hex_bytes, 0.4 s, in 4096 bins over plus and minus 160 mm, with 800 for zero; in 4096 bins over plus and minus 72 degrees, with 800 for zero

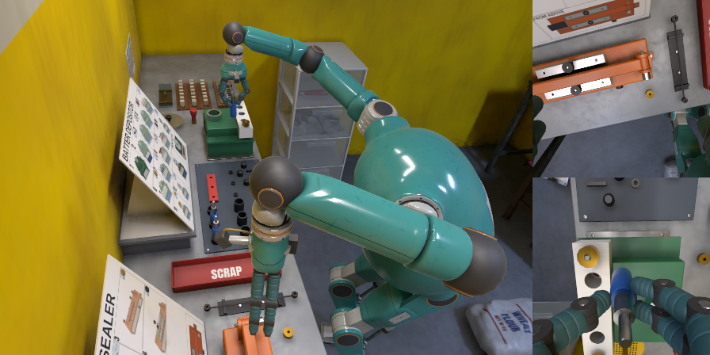R -73 650 1215, 1 100 0, -97 1 -25, 15, tips 0 -17 145, 12 15 147, -12 15 147. L 34 561 392, 0 100 0, 8 0 100, 126, tips 0 75 145, 12 -74 147, -12 -74 147. Base. Camera 862, 4 63 78, 100 -7 0

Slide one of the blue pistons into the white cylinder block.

3C865A7C87FF80182DFF3800800800800800800800800800800800800800800800000800800800800800800800800800800800800
